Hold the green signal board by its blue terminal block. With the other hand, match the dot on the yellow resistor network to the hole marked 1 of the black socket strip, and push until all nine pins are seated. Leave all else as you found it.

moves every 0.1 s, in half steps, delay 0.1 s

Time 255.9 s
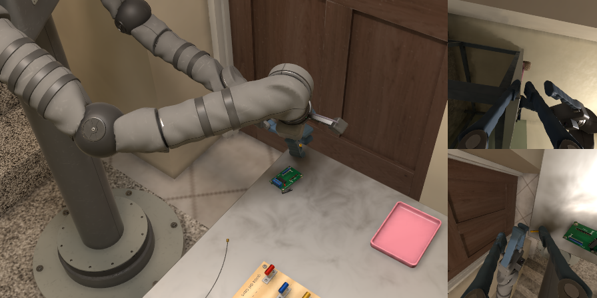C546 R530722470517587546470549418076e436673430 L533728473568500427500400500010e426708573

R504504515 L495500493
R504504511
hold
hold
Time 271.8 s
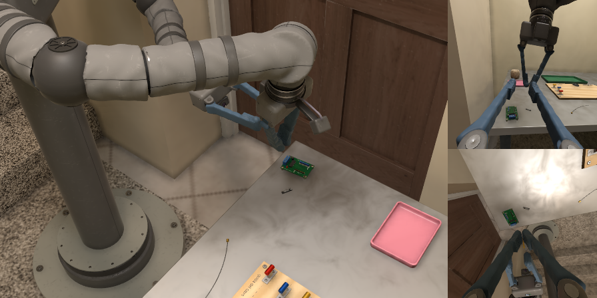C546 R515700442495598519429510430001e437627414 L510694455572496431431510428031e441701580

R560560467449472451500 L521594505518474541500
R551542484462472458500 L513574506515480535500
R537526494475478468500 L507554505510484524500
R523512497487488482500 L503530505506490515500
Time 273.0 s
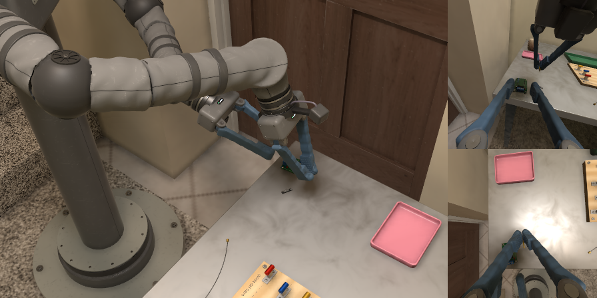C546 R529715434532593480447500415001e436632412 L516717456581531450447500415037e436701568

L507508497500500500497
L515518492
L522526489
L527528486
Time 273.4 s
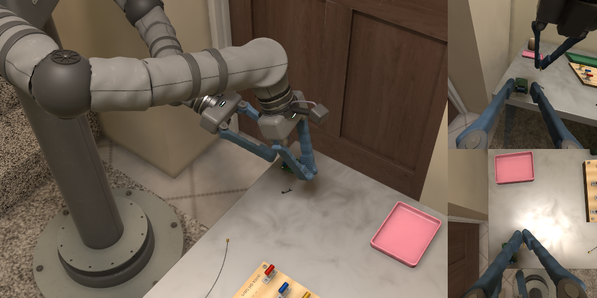C546 R529715434532593480447500415001e436632412 L517719456581531450447500415037e436701568

L524522488
L520514491
L511506494
L505502497
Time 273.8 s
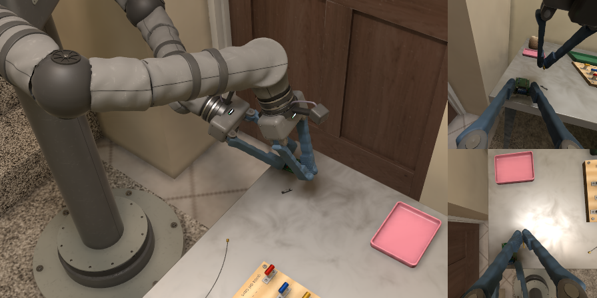C546 R529715434532593480447500415001e436632412 L521722454581531450447500415034e438698564

hold
hold
L500500500500500500466
hold
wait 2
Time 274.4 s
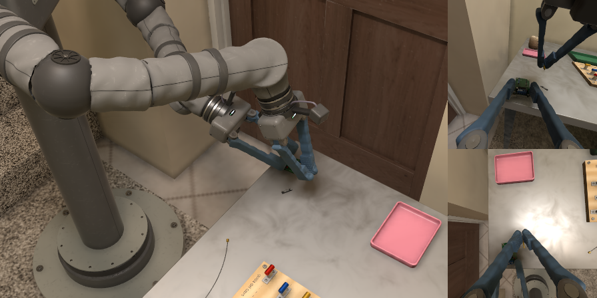C546 R529715434532593480447500415001e436632412 L521722454581531450447500415034e438698564

hold
hold
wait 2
R500504512500502500500
R500510524
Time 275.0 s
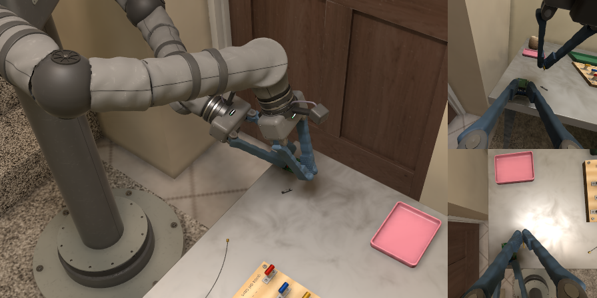C546 R529715434532593480447500415001e436632412 L521722453581531450447500415019e438698564

R501516543500504500500
R500522551500506500500
R500526551
R502530541500504500500
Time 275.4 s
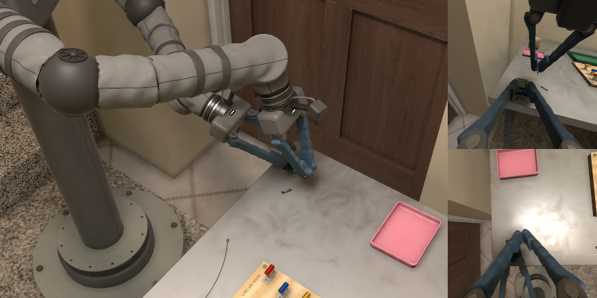C546 R529717439531593480445500416001e438633415 L521722453581531450447500415019e438698564

R500532524
R500530510
R500520502
hold
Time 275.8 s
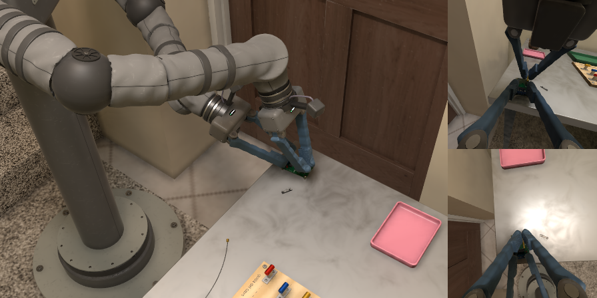C546 R529722445531593479444500417001e441636418 L521722453581531450447500415019e438698564

hold
hold
R502504500500498500500
R502508500
R502510500500498500500
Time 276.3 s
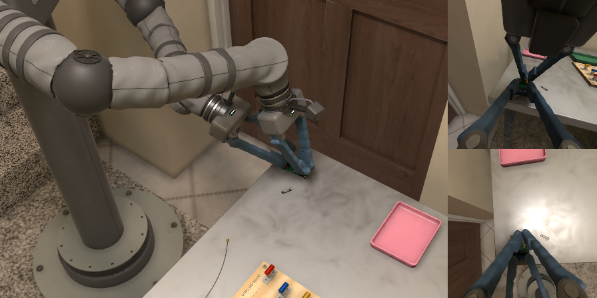C546 R529724445531593479444500417001e441637418 L521722453581531450447500415019e438698564

R502510500
R500508500
R500510500
R500510498
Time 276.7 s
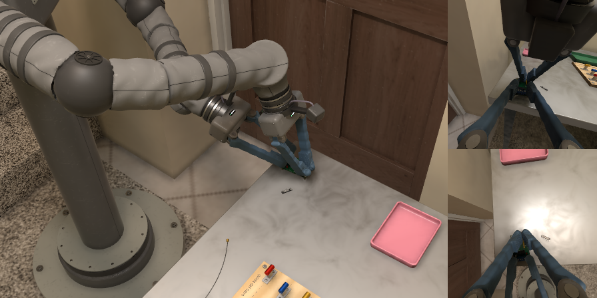C546 R529725445531593479445500417001e441638419 L521722453581531450447500415019e438698564

hold
hold
hold
R502502498
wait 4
R504504499
R504506499
hold
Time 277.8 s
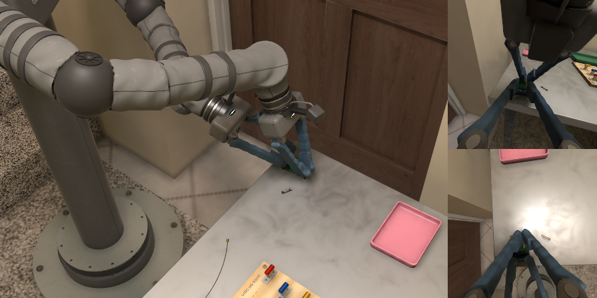C546 R529725445531593480445500417001e441638419 L521722453581531450447500415019e438698564

hold
R502504498
R500502500
R500500500
R500500500500500500510
R500500500500500500504
hold
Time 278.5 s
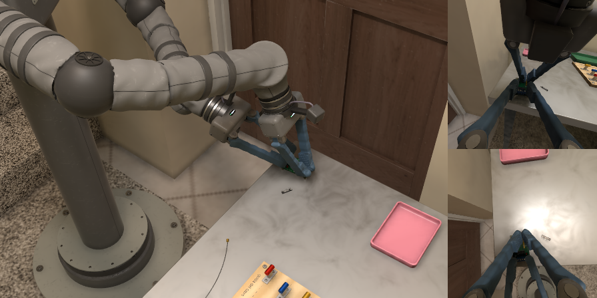C546 R529725445531593479445500417001e441638419 L522722454581531450447500415019e438698564

hold
hold
hold
hold
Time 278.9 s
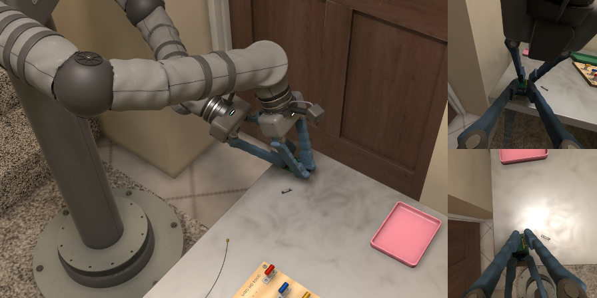C546 R529725445531593479445500417010e441638418 L521722454581531450447500415019e438698564

R498500502
R495498503
hold
hold
hold
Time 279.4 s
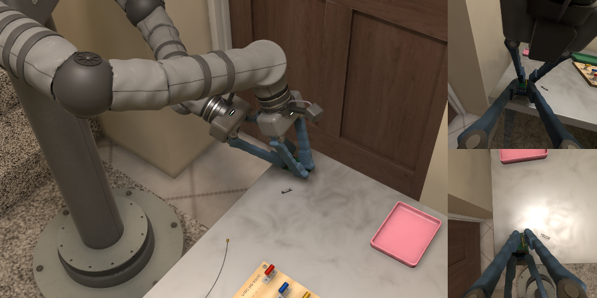C546 R529725445531593479445500417010e441638418 L521722454581531450447500415019e438698564

hold
R500500502503500505500
R500500502505500507500
R498502502506500511500
R497502504508500511500
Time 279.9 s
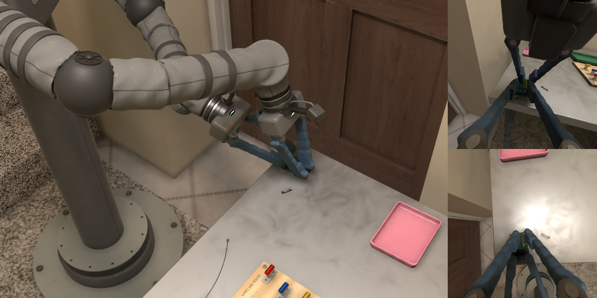C546 R528725445529594481445500417010e441637419 L521722454581531450447500415019e438698564

hold
hold
hold
hold
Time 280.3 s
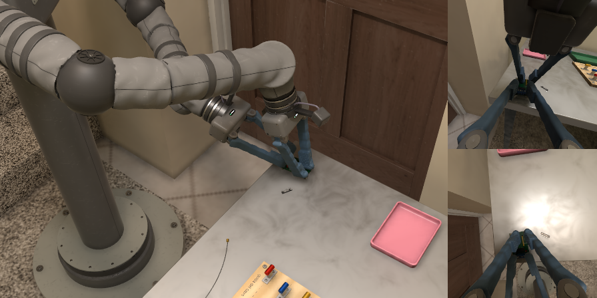C546 R528725446524596484445500417010e442638420 L521722454581531450447500415019e438698564

R500500500500500500490
hold
hold
hold
hold
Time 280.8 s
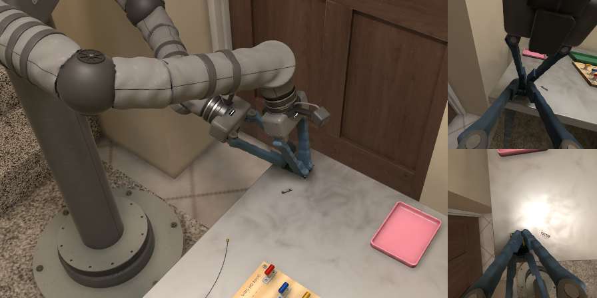C546 R528725446524596484445500417001e442638420 L521722454581531450447500415019e438698564

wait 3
R500496500
R500494500498500498500
R502492500497500495500
R502494500495500493500
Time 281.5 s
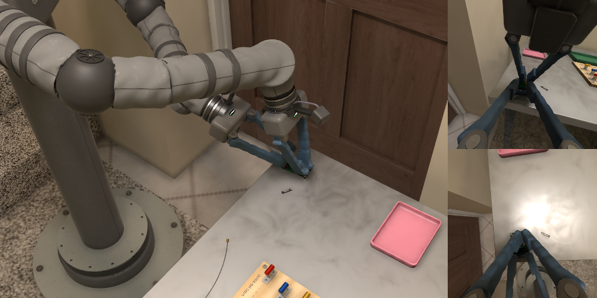C546 R528725446525595484445500417001e442637419 L521722454581531450447500415019e438698564

R502496498493500491500
R502496498494500489500
hold
hold
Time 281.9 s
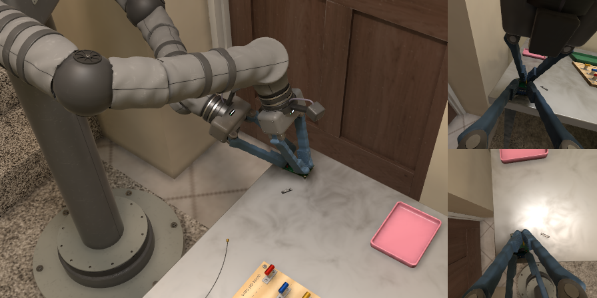C546 R529724446530593480445500417001e441637418 L521722454581531450447500415019e438698564

hold
hold
R500504500
R500506498498500500500
R500508500
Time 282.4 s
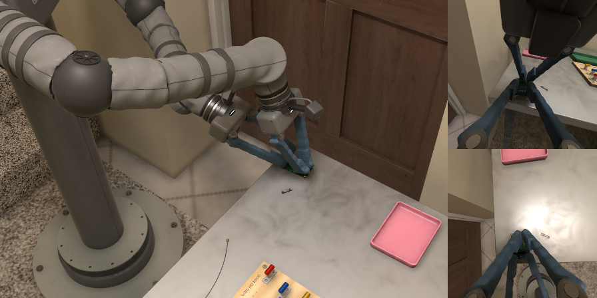C546 R529724446531593480445500417001e440637418 L521722454581531450447500415019e438698564

R500506500
R500506500
R500506500
R500508500
